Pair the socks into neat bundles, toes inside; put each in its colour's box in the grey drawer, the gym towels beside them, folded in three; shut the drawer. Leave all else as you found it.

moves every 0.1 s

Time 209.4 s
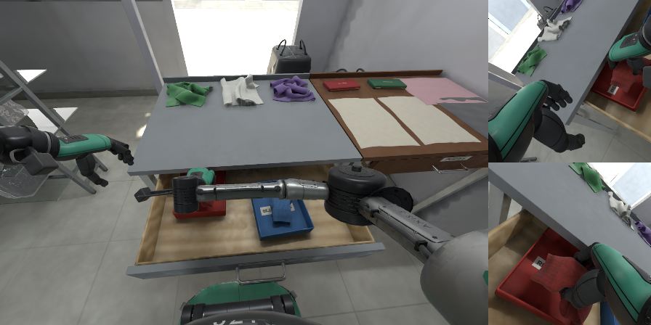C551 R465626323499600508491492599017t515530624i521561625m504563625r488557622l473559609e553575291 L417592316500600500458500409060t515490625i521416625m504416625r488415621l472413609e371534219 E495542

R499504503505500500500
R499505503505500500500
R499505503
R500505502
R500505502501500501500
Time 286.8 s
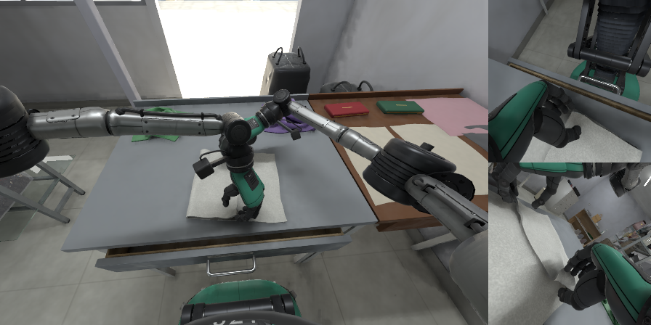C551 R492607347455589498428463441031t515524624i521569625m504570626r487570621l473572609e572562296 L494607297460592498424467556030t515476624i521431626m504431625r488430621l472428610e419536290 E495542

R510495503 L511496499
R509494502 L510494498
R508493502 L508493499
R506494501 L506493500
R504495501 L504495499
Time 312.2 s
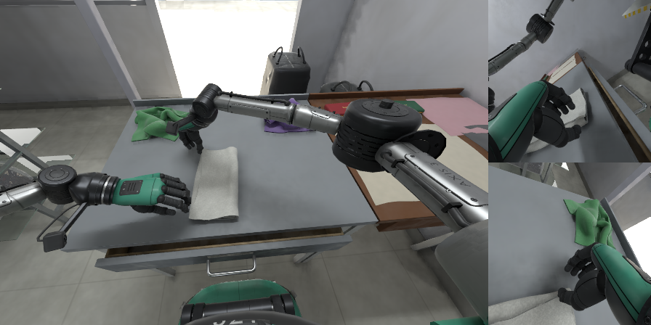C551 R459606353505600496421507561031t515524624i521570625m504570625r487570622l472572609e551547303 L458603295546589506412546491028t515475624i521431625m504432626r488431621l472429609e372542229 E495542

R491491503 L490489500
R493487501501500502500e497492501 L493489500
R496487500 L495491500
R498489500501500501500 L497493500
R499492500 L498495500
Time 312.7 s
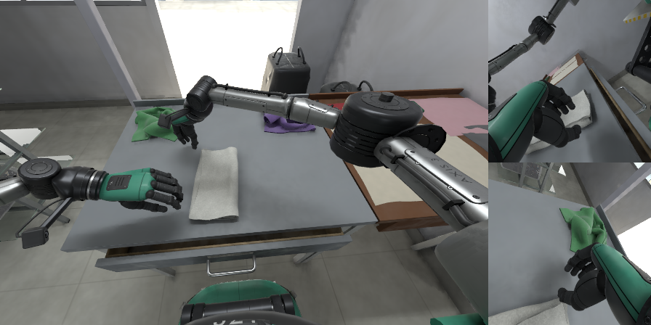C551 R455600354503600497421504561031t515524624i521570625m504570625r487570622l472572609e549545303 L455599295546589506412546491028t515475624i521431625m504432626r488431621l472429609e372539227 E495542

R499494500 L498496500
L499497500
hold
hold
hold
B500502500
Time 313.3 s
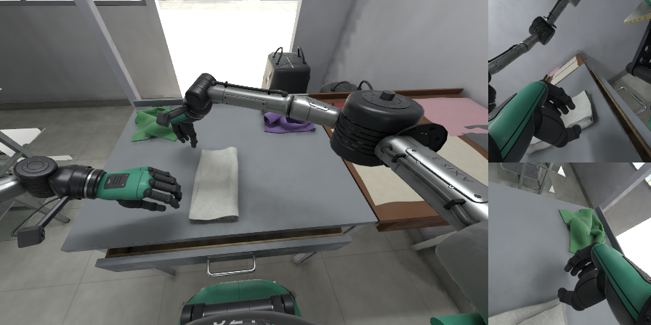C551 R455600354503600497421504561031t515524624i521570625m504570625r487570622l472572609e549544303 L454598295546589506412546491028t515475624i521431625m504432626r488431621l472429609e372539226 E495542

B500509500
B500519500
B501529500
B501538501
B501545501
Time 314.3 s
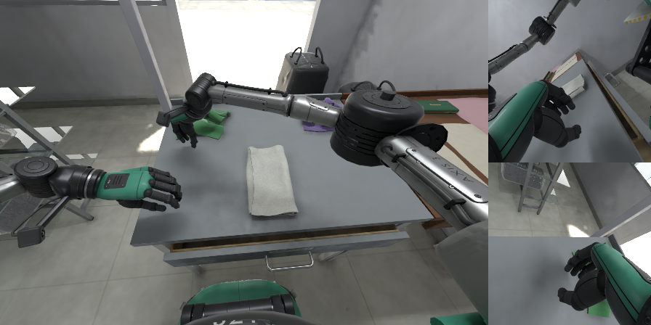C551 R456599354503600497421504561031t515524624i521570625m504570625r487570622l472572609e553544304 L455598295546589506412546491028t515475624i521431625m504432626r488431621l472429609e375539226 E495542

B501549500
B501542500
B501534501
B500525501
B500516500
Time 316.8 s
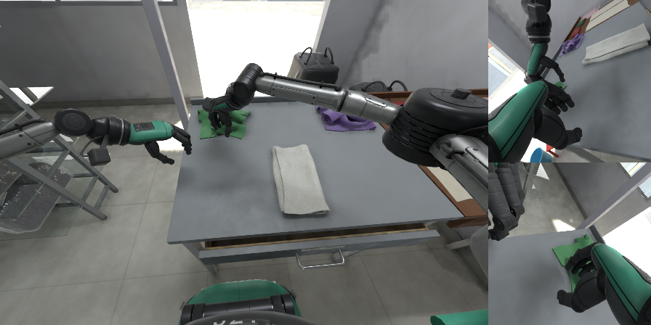C551 R483595365500600501432499574038t515520624i521573625m504574625r487574622l472576609e571542302 L453594334523597510422524443039t515480624i521426625m504426626r487425621l472424609e376543246 E495542

R517499514501505501500 L505499542497485507500e514496534
R516500515501504500500 L505500544497486506500e517497535
R513501516500504500500 L507502545497487505500
R512503517500504501500 L509505546497487506500
R510505517501503501500 L511507546497488506500
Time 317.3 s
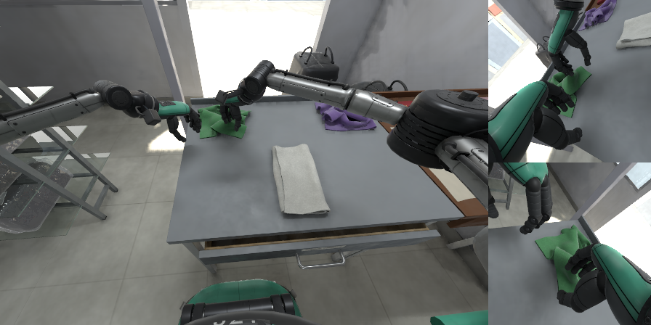C551 R491596373498600501438498579038t515520624i521573625m504574625r487574622l472576609e573543301 L457595358511599507437512424039t515480624i521426625m504426626r487425621l472424609e387542266 E495542

R510507517501503500500 L512509546497488505500
R508508517501503500500 L512512545498488505500e537499535
R506511517501503501500 L512516541498488506500
R504515513501503501500 L509520532498490505500
R501517508 L506522522499494503500
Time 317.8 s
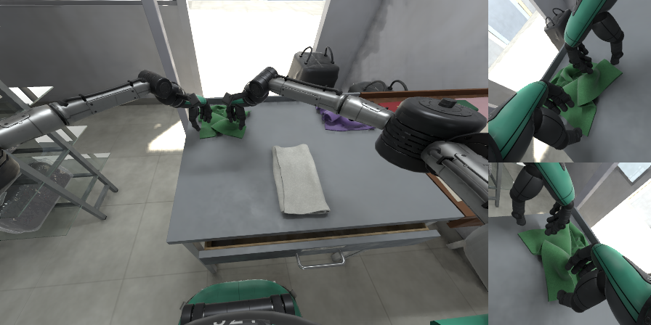C551 R494602381498600502442497582038t515520624i521573625m504574625r487574622l472576609e570546301 L462603378502600502452503412039t515480624i521426625m504426626r487425621l472424609e406543283 E495542

R500516504 L503521512
R499512502 L501516505
R499507500 L500509501
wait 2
L500500500
hold
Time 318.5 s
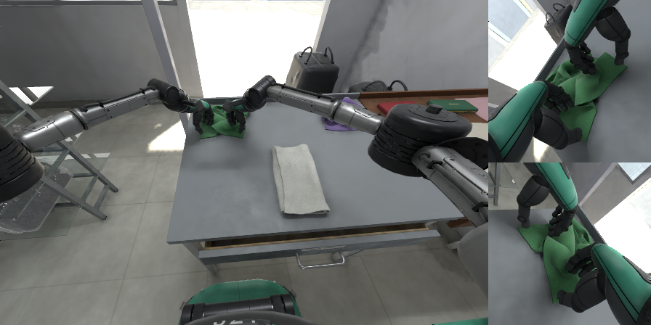C551 R494607382498600503442496582038t515520624i521573625m504574625r487574622l472576609e568548301 L462609381501600503453503412039t515480624i521426625m504426626r487425621l472424609e411546285 E495542

R501501500 L500501499
R502505500 L499504498
R502508499501500500500e502500499 L498506498
R502509499501500501500 L497507498
R502506499 L498505499
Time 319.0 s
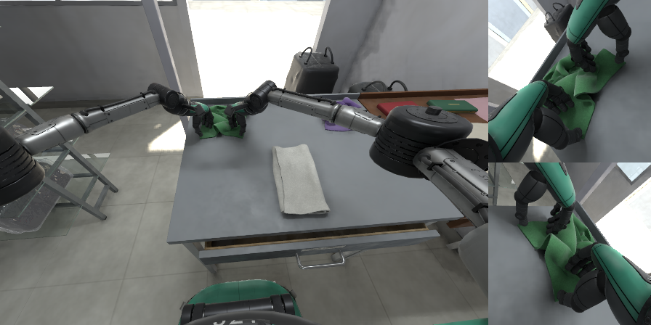C551 R495610382497600504443495582038t515520624i521573625m504574625r487574622l472576609e569549301 L461611380501600503453503412039t515480624i521426625m504426626r487425621l472424609e411547285 E495542

L499503499
hold
R501503500
Ri500500501
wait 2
L500501500
Ri500501500 L500502501
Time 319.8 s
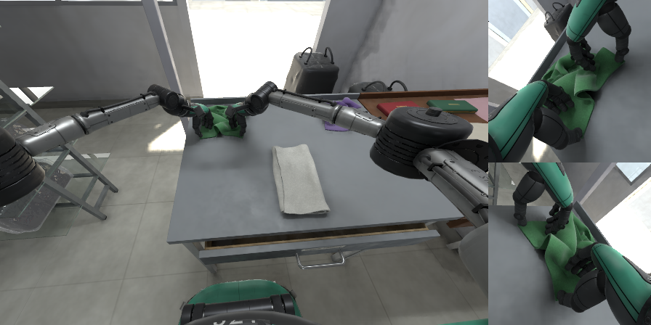C551 R495610383496600504442494582038t515520624i521573626m504574625r487574622l472576609e569549301 L461612380501600503453503412039t515480624i521426625m504426626r487425621l472424609e411548285 E495542

L500503501
R501504500 L501503500
L500503500
R501503499 L500503500
L500504500
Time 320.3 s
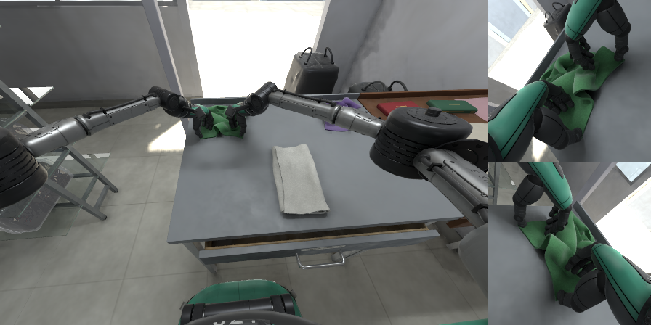C551 R495610383496600505442494582039t515520624i521573625m504574625r487574622l472576609e569549301 L461613380501600503453503412039t515480624i521426625m504426626r487425621l472424609e411549285 E495542

hold
hold
R501500500499500498500t500504500i500496500m500495500r500496500l500496500
R501498499498501497500i500495500 Lm501501500
R502499497t500504500r500496500l500496500
R503500496t500504500m500499500r500494500l500494500 Li499499500
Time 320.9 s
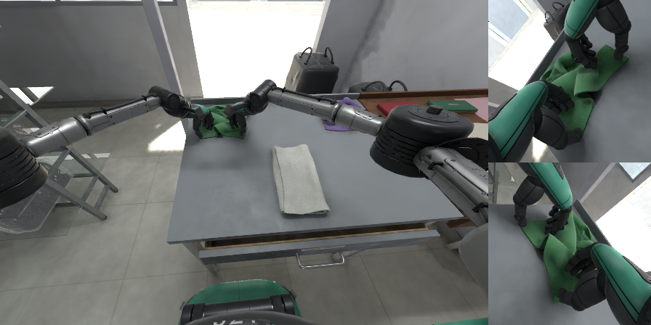C551 R495609382499600503443497582031t515524624i521570626m504569625r487570622l473572609e569549301 L461613380501600503453503412039t515480624i521427625m504426625r487425621l472424609e411549285 E495542

R503504497t500500501r500499500l500499500 Lt500500501
R502507499t500503500i500496500m500498500r500497500l500497500
R501506500t500499500i500499500m499500500r500502500l500502500
Lm499499499
Rm500501500 Lt501501500i501500500
Rl500501500
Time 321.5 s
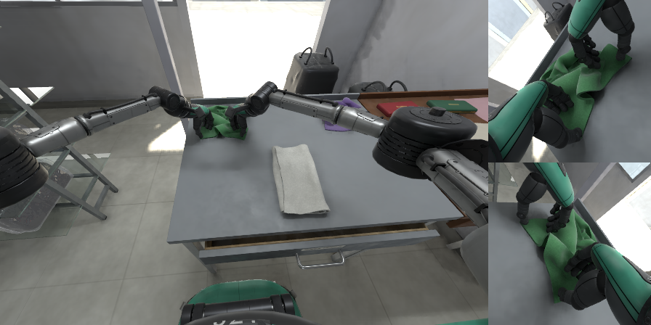C551 R496610381498600503443496582030t515524624i521569625m504569625r487569622l473571609e570549301 L461613380501600503453503412039t515480625i521426625m504426625r487425621l472424609e411549285 E495542

Lm500500501
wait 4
Lt501501500
hold
R500503500
hold
L500504500
hold
Li499500500
R501502500r500499500l500499500 Lt502501500m500499499
R501496500498499499500t500507499i500496500m500498500r500494500l500494500
R501490500497499499500t501514497i500492498m500496499
R501490498t501519495i500490497m500495498
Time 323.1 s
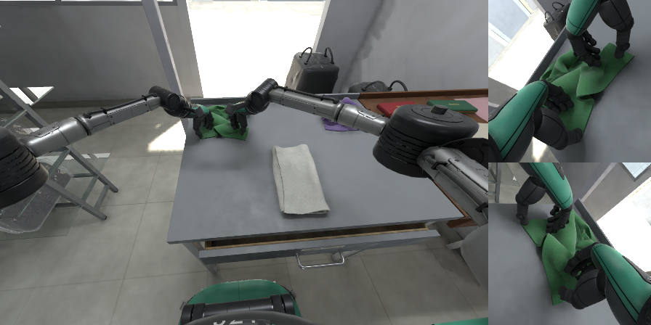C551 R496608381499600501443498582021t515530623i521566625m504567625r487565622l473567609e570548301 L461613380501600503453503412040t515481624i520426625m504426624r487425621l472424609e411549285 E495542

R503494495t500496501i500502500m500501500r500504500l500504500 Lm500500501
R504501494 Lt501496500i501502500r500504500l500504500
R503506494t499487503 Lt501490499i500505499m500501500r500505500
R502511496 Lt501485497i500507499m500503499r500505500l500504500
R501512499 Lt501489498r500504500l500503500
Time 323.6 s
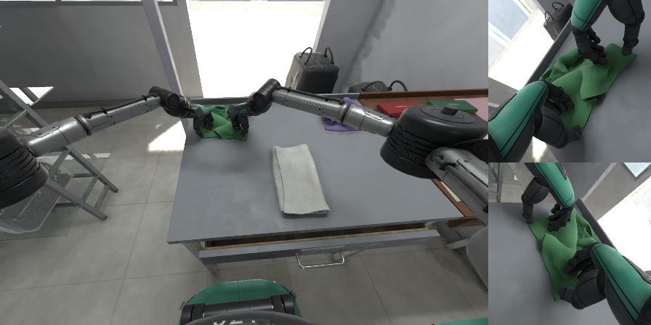C551 R498609378499600501442499582027t515526624i521567625m504568625r487569622l473570609e573548301 L461613380501600503453503412030t515474623i521430625m504427625r488430621l472428609e411549285 E495542

R500509500 Lt500496500i500502500m500502500r500503500l500503500
Lt500502501r500503500l500503500
Ri500501501m500500501 Lt500504502m500501501l500503500
Lr500503500l500503500
Lt500504501
L499504500i500500501m500502500l500502500
Ri500502500 Lr500501500
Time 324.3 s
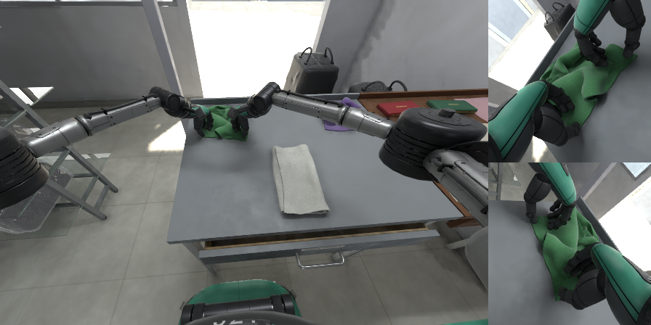C551 R497610378499600502443498582027t515526624i521567625m504567625r487569622l473570609e573549301 L461613381502600503453504412024t516470623i521433625m504430625r488436621l472434609e411549285 E495542

R501504500
Rm500501500 Lr500501500
hold
Ri500502501 Lt499503501l500501500
Rm500501501
hold
L499505500i501500500m500501500r500501500
hold
R500504500500500500500t500497500i500505500m500504500r500503500l500503500
R501501500506500503500t500495500i501509500m500507500r500505500l500505500
R502499499511500507500t500495500i501510500m500508500l500505500
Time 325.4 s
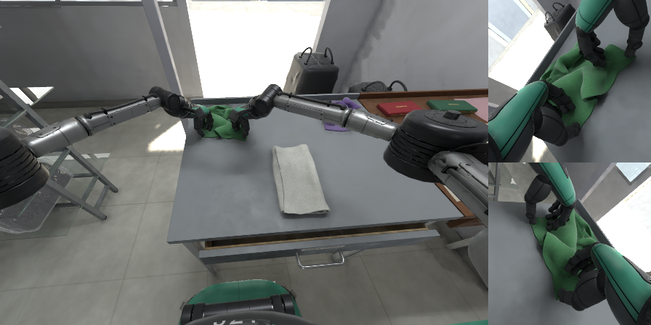C551 R498609378496600508443491581035t515522624i521572625m504572625r487572622l473574609e575550300 L462613381502600503453504412024t516471624i521433625m504431625r488437621l472435609e412549285 E495542

R503499498514500510500i500508500m500507500
R503499497515500511500m500503500
R502500496514500510500i499500500m500499500 L499505499
R501500497512500509500i500496500m500497500
R500502498508500506500t501507500i500497500m500499500r500498500l500498500
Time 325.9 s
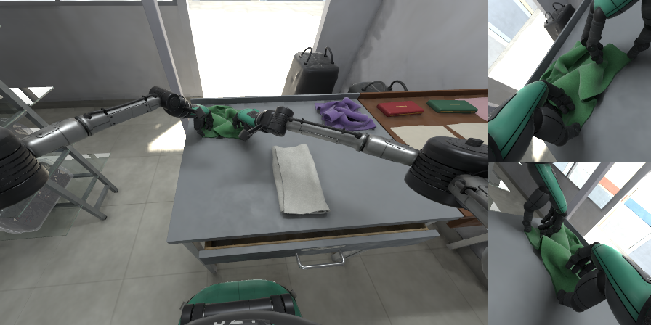C551 R498609377479593531446463576040t515521624i521576625m504575625r487574622l473576609e586557293 L462613381502600503453504412024t516471624i521433625m504431625r488437621l472435609e411549285 E495542

R500503499504500503500t501515497i500494499m500497499
R500502500t502521495i500491499m500495499r500497500l500497500
Rt501513497i500493499r500497500l500497500
Rt499487503i500502501m500501501r500502500l500502500
Rt498481504m500503501
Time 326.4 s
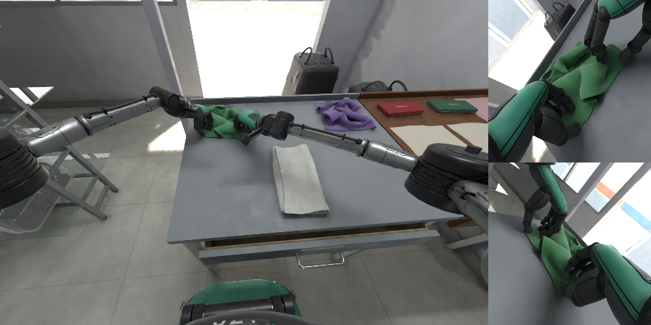C551 R498610377478592533447460575025t516531623i521570625m504572625r487572622l473574609e587560291 L462613381502600503453504412024t515471624i521433625m504431625r488437621l472435609e411549285 E495542

hold
hold
R500501501t500495500
R500502501
hold
Rt500496501
Rt500495501
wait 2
R501502499t500494501
R503502497
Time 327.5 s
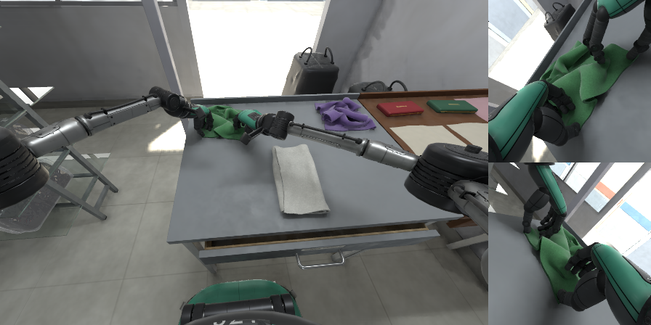C551 R498609377478592533447460575037t515522624i521573626m504573625r487574622l473576609e587560291 L462613381502600503453504412024t516471624i521433625m504431625r488437621l472435609e412549285 E495542

R505502495
R507502494
R508502493t500494500
R508502492
R508502492t499495500
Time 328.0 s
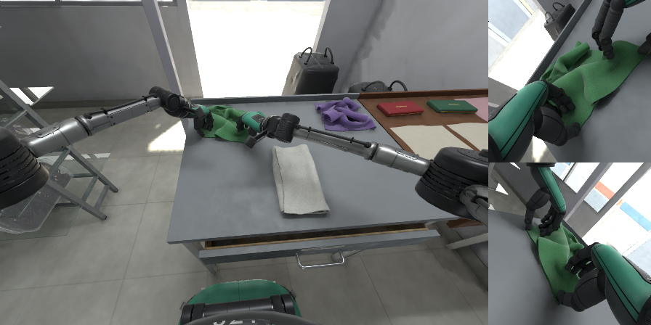C551 R502609374478592533447460575038t515520624i521573626m504573625r487574622l473576609e591560289 L462613381502600503453504412024t515471624i521433625m504431625r488437621l472435609e411549285 E495542

R508502492
R509502492
R508502492
R507502493
R505502495
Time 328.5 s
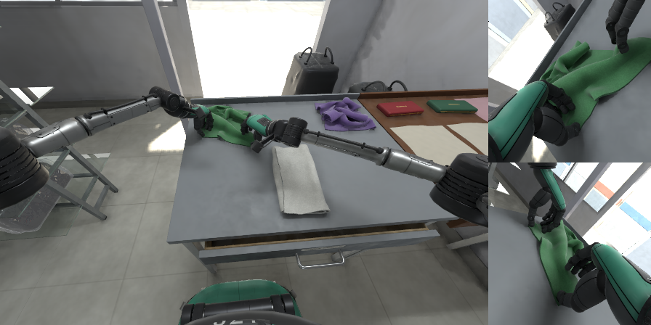C551 R506609370478592533447460575039t515519624i521573626m504573625r487574622l473576609e596560285 L462613381502600503453504412024t515471624i521433625m504431625r488437621l472435609e411549285 E495542

R504502497
R502502498t500497501
hold
hold
hold
R499503500497495497500e499485508
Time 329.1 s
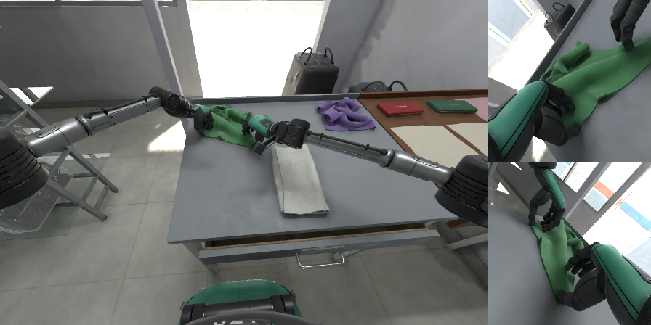C551 R507609369478592533447460575038t515520625i521573626m504573625r487574622l473576609e597560285 L462613381502600503453504412024t515471624i521433625m504431625r488437621l472435609e411549285 E495542

R498504500494490494500
R498504501493488493500t501496500
R497504501493488493500
R497504501493489493500t500495500
R498503501493489492500
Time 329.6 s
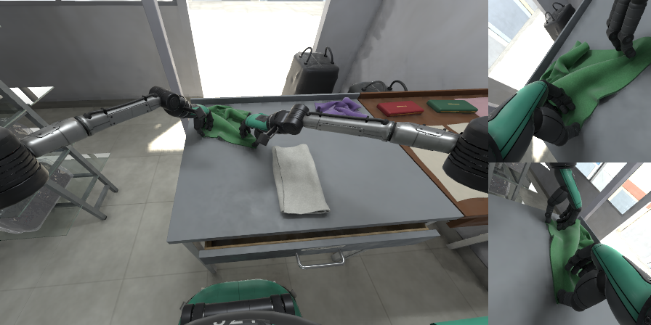C551 R506610368484597518429476566037t515521624i521573626m504573625r487574622l473576609e593545293 L462613381502600503453504412024t515471624i521433625m504431625r488437621l472435609e411549285 E495542

R498503500493488492500
R497503500493488493500t500495501
R496503500492488493500
R496503500493489494500t500496500
R497502500496493496500t500497500
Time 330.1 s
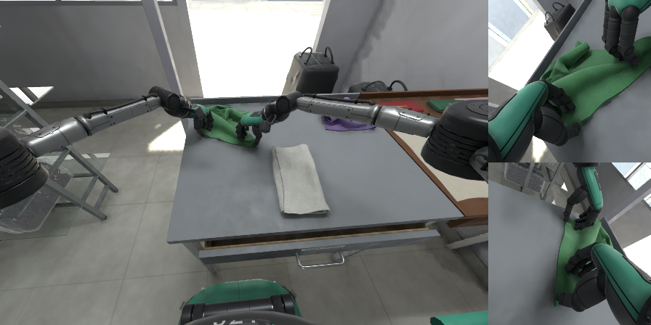C551 R505611368495600503415494552040t515518625i521573626m504573625r487574622l473576609e585544297 L462613381502600503453504412024t515471624i521433625m504431625r488437621l472435609e411549285 E495542

hold
Rt500499500
Ri500501500
Rt500502500i500497500m500497500r500496500l500498500 Lt500501500i500501500m500501500
R499502500t500505500i500495500m500495500r500494500l500495500 L499505500t500494499i499505499m500503500
R498503501t500506500m500495500 L499504501t501487496i499508498m500505499
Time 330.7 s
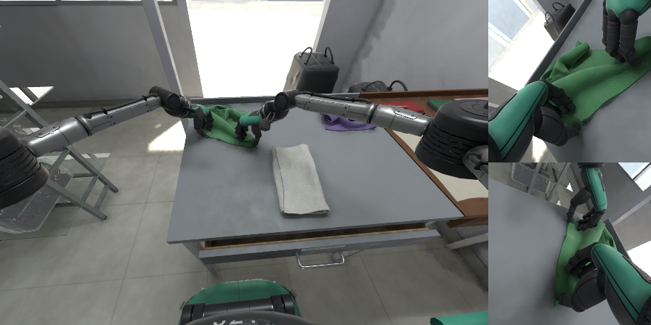C551 R504611368496600502413496550035t515520625i521570626m504570625r487569622l473573609e584544298 L462613381502600503453504412020t515469623i521436625m504433625r488437621l472435609e412549285 E495542

R498503502t500506500i500494500m500495500r500494500l500495500 L500504501t501482494i499511497m500506498l500501500
R498503502t500505500i500494500m500495500r500494500l500495500 Lt501485495m500505499r500502501l501502500
R498503501t500505500i500495500m500495500r500494500l500495500 L501503501
R499503501t500505500i500494500m500495500r500494500l500495500 L501503502i500503499m500503500r500503500l500502500
R499503501t500506500i500494500m500495500r500494500l500495500 Lt501496499i500504499m500503499l500503500
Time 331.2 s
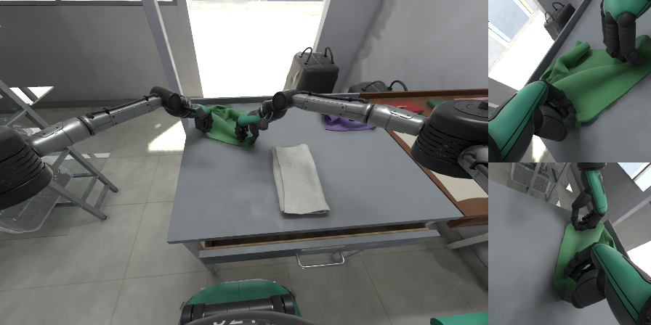C551 R503611369496600502413496550021t515527625i521563626m504563625r487561622l473565609e582544298 L462614382502600503453504412000t516454619i520444623m504439623r488440622l472437609e413549286 E495542

R498503501t500506500i500494500m500495500r500494500l500495500 L501503501m500503500r500502500
R498503501t500506500i500493500m500495500r500494500l500495500 L501504502t501495499i500504499
R498504501t500506500i500493500m500495500r500494500l500495500 Li500505499m500503500r500502500l500502500
R498504502t500506500i500492499m500495500r500494499l500495500 L501504501t501494498r500502500
Rt501508499i500490498m500494499r500494499l500495500 L501504502t501493498i500506499m500502500l500502500
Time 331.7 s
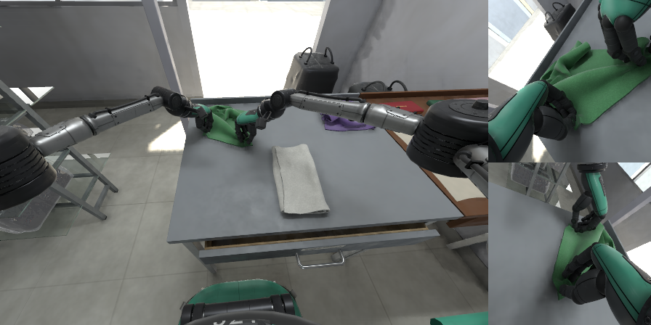C551 R502611369496600502413496550011t514531626i521557627m504556626r487551622l473557609e581545299 L462614382501600504453504412000t516454620i521445623m504442623r488443621l472441609e414549286 E495542

R500504501t501504499i500496499m500494500r500495500l500495500 Lr500502500
R500503501m500494500l500495500 Lt501492497m500502500l500502500
Rm500494500l500495500 Lt501491496i499506498m500503500r500502500l500502500
Rt501511497i500494498m500497498l500495500 Li499507498
R501504500t502519495i500490497m501496497 L500504500
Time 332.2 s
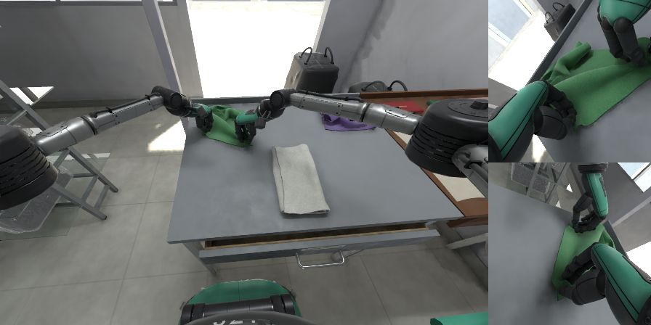C551 R501611370496600502413496550007t515531625i521554626m504551626r487547622l473550610e580545299 L462613383502600504453504412000t515454620i520446624m504444624r488446621l472443609e414549287 E495542

Rt503527491i499486495m501494496 Lt502491496r500501500l500501500
Rt503527491i499487495 L500504500t502490496i500507497m501503499
Lr500501500l500501500
hold
Rt503525490i498488495m500492496
R500502501 L500503500
R500496501 L500497499
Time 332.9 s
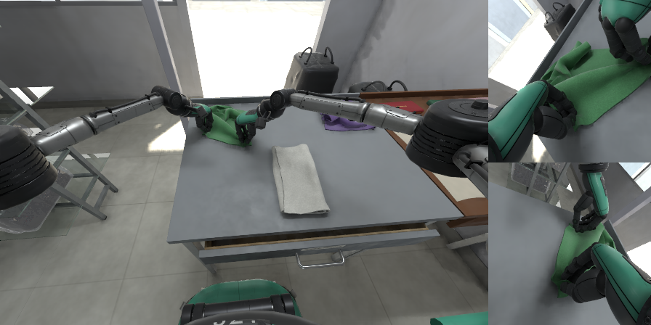C551 R502611369497600501413496550002t514535625i521552626m503552626r487547622l473549609e581544299 L462613382501600503453504412000t516454620i521445624m505444624r488447621l472445609e414549286 E495542

R501488501 L499489499
R501477502500499500500 L499477497500501500500i499508497
R501468501500498500500i499487495 L498467495500502500500l500501500
R501460499 L498459492499503500500i500509497
R501456499500498500500e504479500 L497455490499503500500e487480496
